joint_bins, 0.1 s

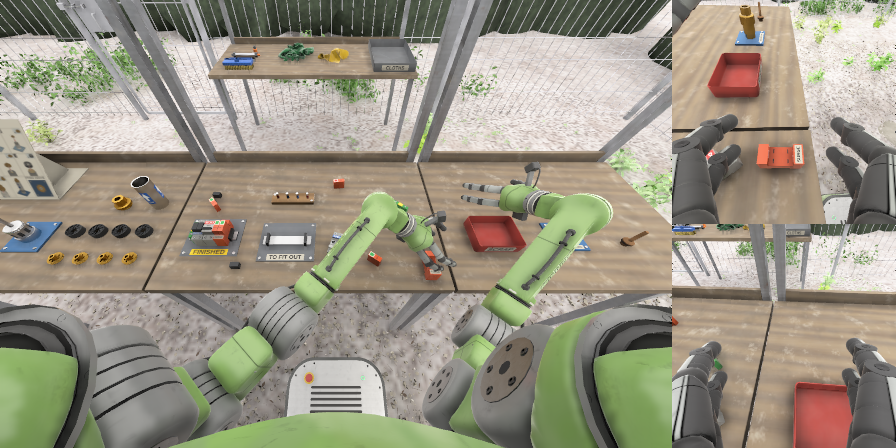R joints 43 -3 53 75 69 -99 82, 589 -465 214, 81 7 -58, 9 -100 0, 126, tips 18 -74 147, 18 74 147, -18 74 147, -18 -74 147. L joints -40 -3 70 36 66 -85 60, 430 -299 149, -4 -79 -62, -100 5 0, 97, tips 18 56 146, 18 -57 147, -18 -57 147, -18 57 147. Torso joints 721. Base. Head 0 54. Camera 106 -2 717, 58 0 -81, 0 -100 0

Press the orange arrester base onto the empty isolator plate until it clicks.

128 128 128 128 128 128 128 255 128 128 128 128 128 128 128 128 128 128 128 128 128 131 121 126 127 134 121 197 128 128 128 128 128 128 128 128 128 128 128 128 128 128 128 128 128 128
